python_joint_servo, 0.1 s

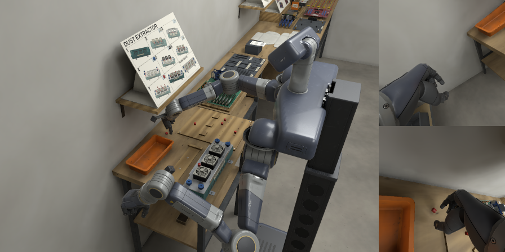R joints 10 79 -100 52 49 -79 87, 649 -142 27, -9 -10 -99, 80 -60 -1, 22, tips 15 21 125, 15 73 126, 6 43 74, -10 40 66, -21 39 59. L joints 93 59 -61 101 65 -84 -8, 418 465 153, -1 0 -100, -100 1 1, 11, tips 15 -29 125, 15 -65 126, 7 -44 74, -10 -40 66, -21 -39 60. Torso joints 552. Base. Camera -69 1030 1064, 36 -72 -59, -90 -45 -1
right.servo_j([0.176, 1.382, -1.750, 0.914, 0.863, -1.371, 1.518])
right.gripper.move(0.022)
right.move_thumb(0.015, 0.021, 0.125)
right.move_index(0.015, 0.073, 0.126)
right.move_middle(0.006, 0.043, 0.074)
right.move_ring(-0.010, 0.040, 0.066)
right.move_little(-0.021, 0.039, 0.059)
left.servo_j([1.621, 1.028, -1.066, 1.767, 1.140, -1.466, -0.132])
left.gripper.move(0.011)
left.move_thumb(0.015, -0.029, 0.125)
left.move_index(0.015, -0.065, 0.126)
left.move_middle(0.007, -0.044, 0.074)
left.move_ring(-0.010, -0.040, 0.066)
left.move_little(-0.021, -0.039, 0.060)
torso.move(0.552)
base.move(0.000, 0.000, 0.000)

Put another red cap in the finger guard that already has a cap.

right.servo_j([0.089, 1.392, -1.745, 0.768, 0.897, -1.366, 1.507])
right.move_thumb(0.015, 0.020, 0.124)
right.move_ring(-0.010, 0.040, 0.065)
right.move_little(-0.022, 0.039, 0.059)
left.servo_j([1.620, 1.031, -1.064, 1.768, 1.142, -1.468, -0.129])
left.gripper.move(0.010)
left.move_thumb(0.016, -0.029, 0.124)
torso.move(0.551)
